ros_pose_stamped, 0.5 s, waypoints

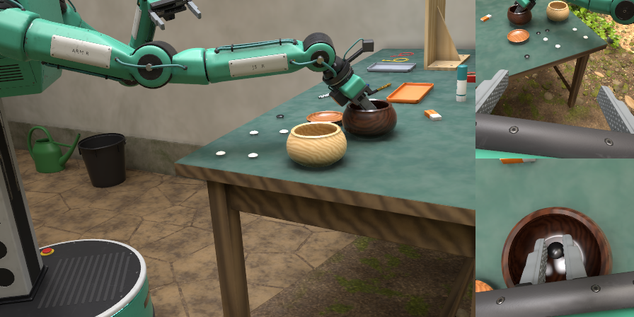R 946 -354 47, 62 8 -78, 12 -99 0, 20. L 503 114 265, 39 -81 -43, -92 -37 -14, 110. Camera 572 -1566 425, 3 94 -35, 99 -7 -10
right_pose: {position: {x: 0.9460, y: -0.3541, z: 0.0470}, orientation: {x: -0.942, y: -0.058, z: -0.329, w: 0.022}}
right_gripper: {position: 0.0202}
left_pose: {position: {x: 0.5029, y: 0.1142, z: 0.2649}, orientation: {x: 0.680, y: -0.501, z: 0.474, w: 0.250}}
left_gripper: {position: 0.1100}

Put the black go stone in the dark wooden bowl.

right_pose: {position: {x: 0.9515, y: -0.3550, z: 0.0334}, orientation: {x: -0.942, y: -0.057, z: -0.330, w: 0.021}}
right_gripper: {position: 0.0000}
left_pose: {position: {x: 0.5025, y: 0.1138, z: 0.2651}, orientation: {x: 0.680, y: -0.502, z: 0.473, w: 0.249}}
